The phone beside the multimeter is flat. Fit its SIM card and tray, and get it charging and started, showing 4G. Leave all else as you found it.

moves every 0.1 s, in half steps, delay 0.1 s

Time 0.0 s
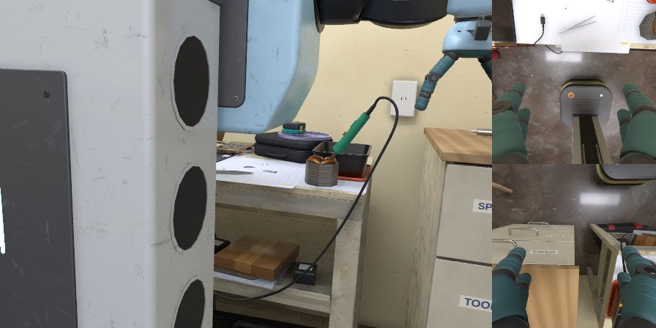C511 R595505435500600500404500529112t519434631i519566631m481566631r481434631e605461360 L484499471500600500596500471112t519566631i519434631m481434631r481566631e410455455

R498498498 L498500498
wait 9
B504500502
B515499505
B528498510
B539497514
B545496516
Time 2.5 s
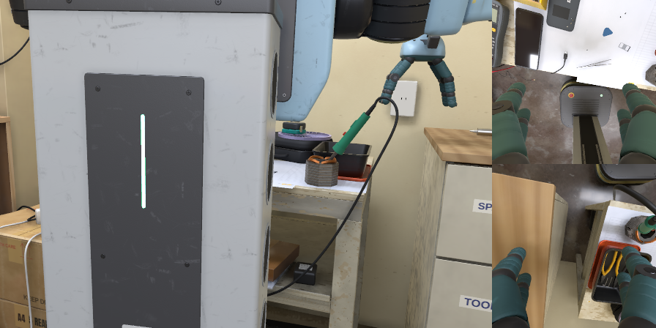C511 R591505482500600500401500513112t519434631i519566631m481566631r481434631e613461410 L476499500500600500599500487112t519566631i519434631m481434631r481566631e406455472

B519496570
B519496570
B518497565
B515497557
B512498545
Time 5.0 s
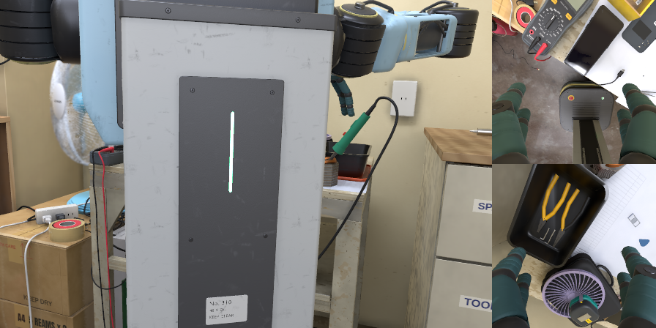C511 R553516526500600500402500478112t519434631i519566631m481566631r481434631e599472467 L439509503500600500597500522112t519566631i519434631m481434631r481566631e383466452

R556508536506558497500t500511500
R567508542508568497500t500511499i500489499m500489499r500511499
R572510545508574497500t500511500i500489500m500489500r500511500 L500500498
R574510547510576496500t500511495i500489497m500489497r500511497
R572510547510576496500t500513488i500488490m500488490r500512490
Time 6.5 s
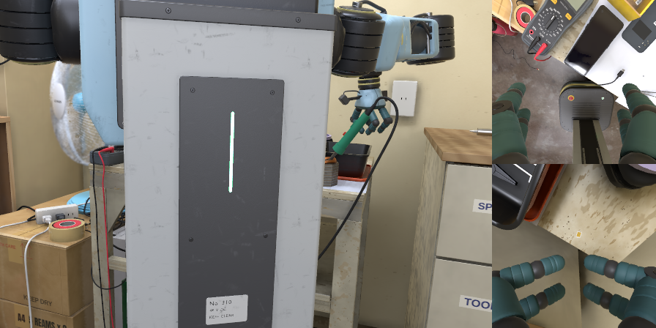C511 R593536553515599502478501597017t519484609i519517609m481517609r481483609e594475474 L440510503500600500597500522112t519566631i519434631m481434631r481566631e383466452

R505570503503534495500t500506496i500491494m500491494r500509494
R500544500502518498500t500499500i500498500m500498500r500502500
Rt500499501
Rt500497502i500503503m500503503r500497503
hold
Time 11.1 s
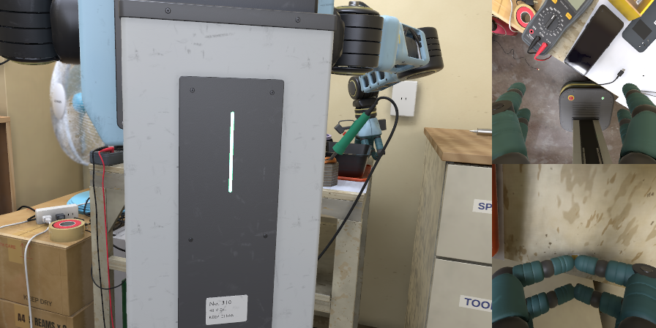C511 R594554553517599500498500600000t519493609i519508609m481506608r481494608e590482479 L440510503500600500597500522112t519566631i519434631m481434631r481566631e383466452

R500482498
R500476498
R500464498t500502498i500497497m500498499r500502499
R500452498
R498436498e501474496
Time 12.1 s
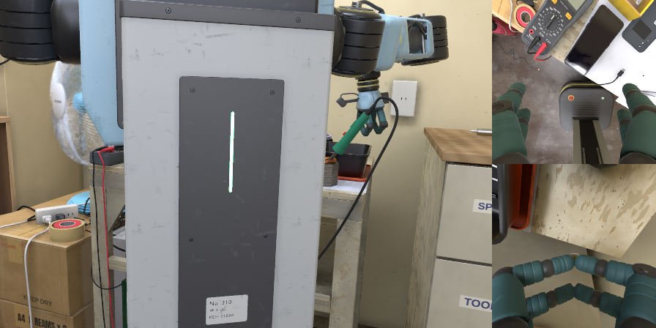C511 R594534553517598500498500600000t519493609i519509609m481506609r481494609e592475477 L440510503500600500597500522112t519566631i519434631m481434631r481566631e383466452

R500456498m500497498r500503498
hold
Ri500497498m500498499r500502499
hold
hold
R497498496 B501502498
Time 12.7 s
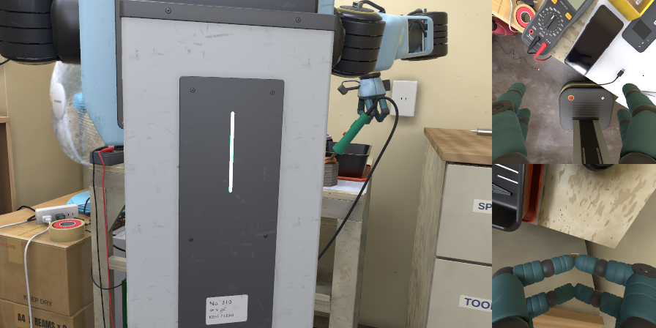C511 R594527553517598500498500600000t519493609i519508609m481506609r481494609e591473477 L440510503500600500597500522112t519566631i519434631m481434631r481566631e383466452

B502509493
B504520485
B507530477
B510539471
B513547465
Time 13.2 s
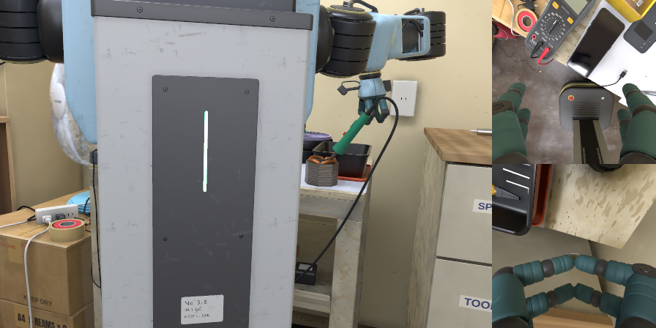C511 R592527549517598499502500600000t519493609i519508609m481506609r481494609e587473472 L436509505500600500598500518112t519566631i519434631m481434631r481566631e378466456

B515554459
B516559454
B517562452
B518564450
B518565450
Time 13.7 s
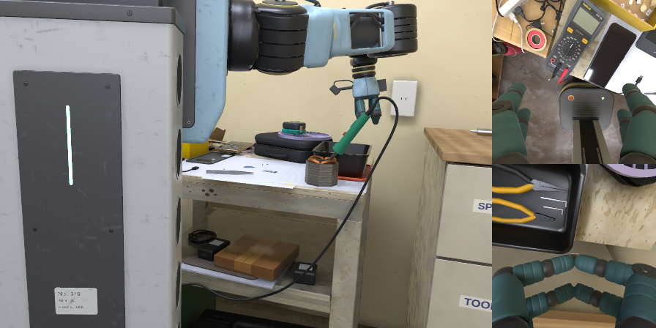C511 R584527533517598497518500598000t519493609i519508609m481506609r481494609e567473459 L423510514500600500600500503112t519566631i519434631m481434631r481566631e358466476

B518564450
B517562453
B515557456
B513551460
B512544466
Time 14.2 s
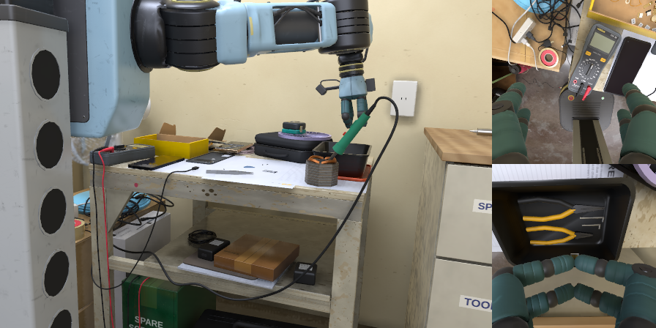C511 R572527517516598493535500594000t519493609i519508609m481506609r481494609e541473447 L410510528500600500599500484112t519566631i519434631m481434631r481566631e339466501

B510536473
B507527480
B504517487
hold
hold
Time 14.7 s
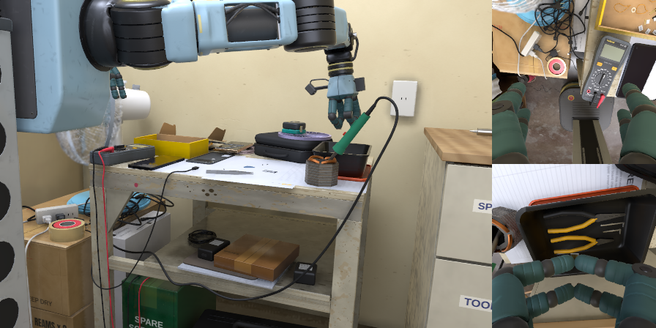C511 R564526510516598492544500590000t519493609i519508609m481506609r481494609e527473443 L404510536500600500597500475112t519566631i519434631m481434631r481566631e331466516

hold
hold
hold
R480498499500486500500 L518504489496502501500t500494500i500506500m500506500r500494500
R462500500500470500500 L543508479492504501500t500488500i500512500m500512500r500488500
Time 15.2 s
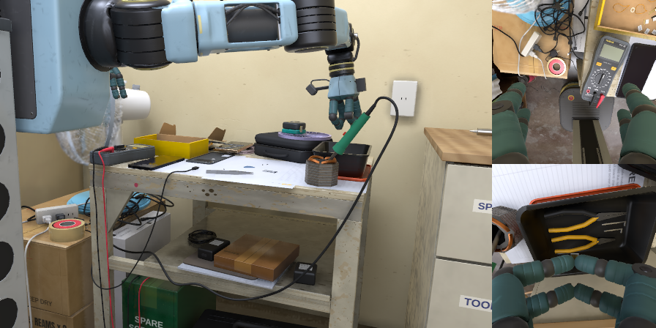C511 R565527510516598492544500590000t519493609i519508609m481506609r481494609e527473443 L405510535500600500597500475112t519566631i519434631m481434631r481566631e331466516

R443504501500452500500 L568514469490506504500t500488500i500512500m500512500r500488500
R434504503500444500500 L577516465488506504500t500489500i500511500m500511500r500489500
R426504504500438500500 L583518462486506504500t500489500i500511500m500511500r500489500
R424504504500436502500i500496497 L583518462486506502500t500489500i500511500m500511500r500489500
R422504504500436502500m500497498r500503498 L585518460486508502500t500491500i500511500m500511500r500489500
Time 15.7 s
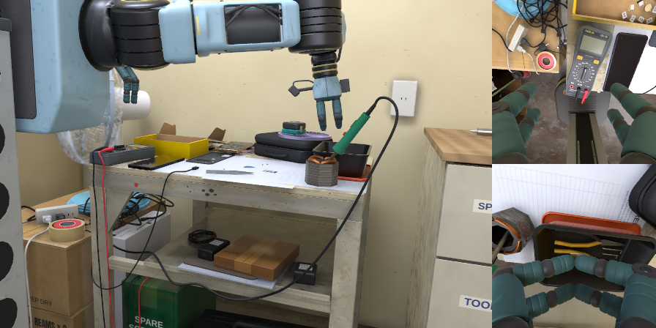C511 R554528510518598497514500599000t519493609i519508609m481506609r481494609e529474436 L418512530497600492596501471085t519550631i519449631m481449631r481551631e345467519

R424506504500436502500i500495496 L583520462488508502500t500491500i500515500m500515500r500485500
R426510504500436500500t500503498m500496497r500504497 L581526463486508502500t500497500i500503500m500503500r500497500
R430514503500436500500 L574538466486508502500t500487499i500518498m500518498r500482498
R432520503500436502500e501498492 L555556475488506504500t500502500i500497500m500497500r500503500
R435526500498436502500e501500494 L534572484490506504500t500503500
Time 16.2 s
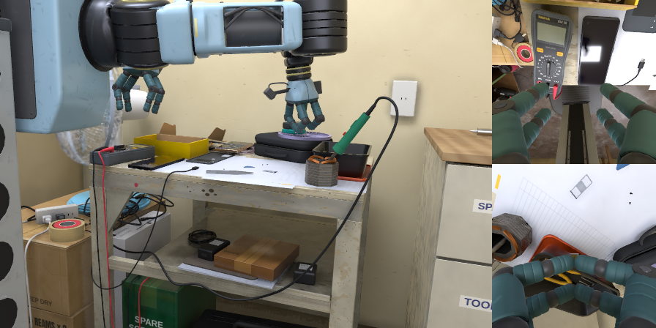C511 R538530512517598506466500594000t519493609i519508609m481506609r481494609e530476432 L436518522493598482594500466058t519537631i519463631m481463631r481537631e364470517

R437532500500436502500 L515574492492504501500r500508500
R439540500500436500500 L504566497494504501500
R445546499500438500500 L500542498
R451550500500444500500
R467550499500458502500
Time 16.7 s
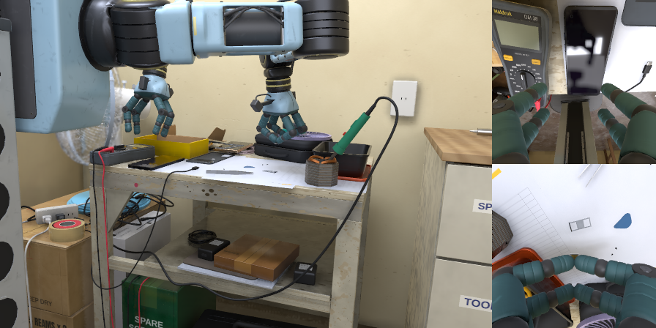C511 R525537512513598513427501568000t519493609i519508609m481506609r481494609e530477430 L440532520490597476593500463064t519540631i519460632m481460632r481540631e371477516

R482544499500474502500
R494528499500486502500i500497498m500498499r500502499
R498514498t500502499
hold
hold
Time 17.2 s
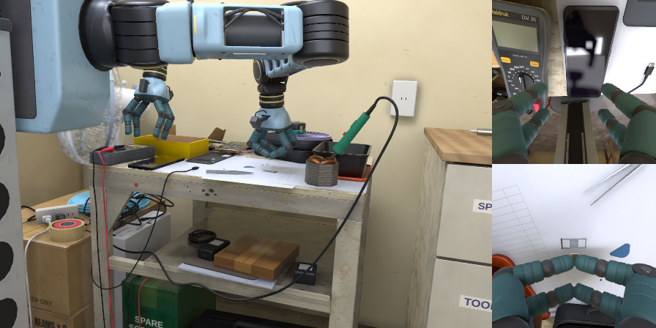C511 R521546512509599515415500552000t519493609i519508609m481506609r481494609e531479430 L440532520490597476593500463064t519540631i519460632m481460632r481540631e371478516

R498498498
hold
hold
hold
L496498499
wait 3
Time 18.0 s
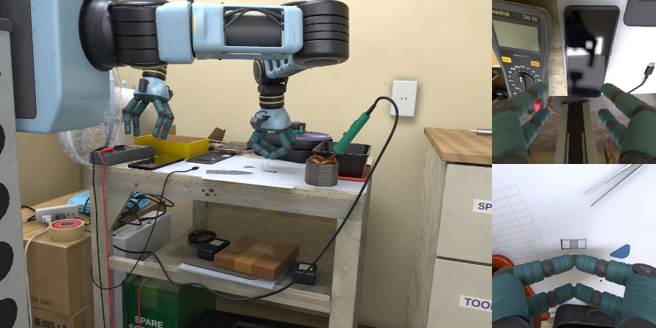C511 R521546512509599515415500552000t519493610i519508609m481506609r481494609e531479430 L440532520490597476593500463064t519540631i519460632m481460632r481540631e370478516

R498506498494500501500
R500512498488500504500
R500518500485500506500
R500518500483500507500
R498518498483500507500
R498518498485500506500
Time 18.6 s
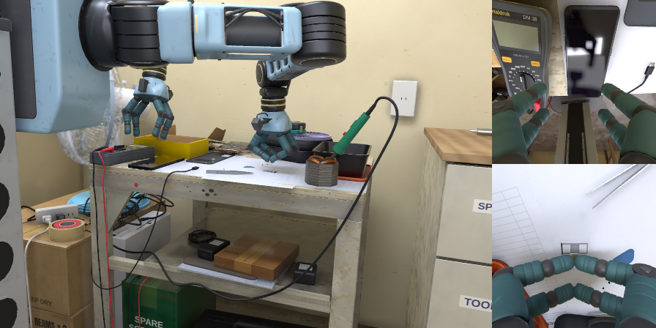C511 R521549512506600507415501552000t519493610i519508609m481506609r481494609e530479434 L440532520490597476593500463064t519540631i519460632m481460632r481540631e370478516

R498518498488500504500
R500518498
hold
hold
R498500498
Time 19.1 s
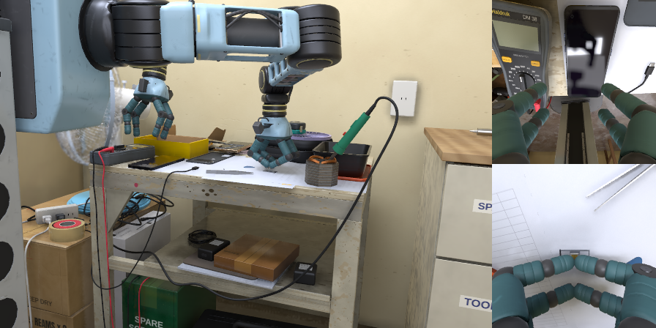C511 R521553512503600499414503552000t519493610i519508609m481506609r481494609e529480438 L440532520490597476593500463064t519540631i519460632m481460632r481540631e370478516

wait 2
R498500500
R498502500
hold
R498502498
R498502498500500502500
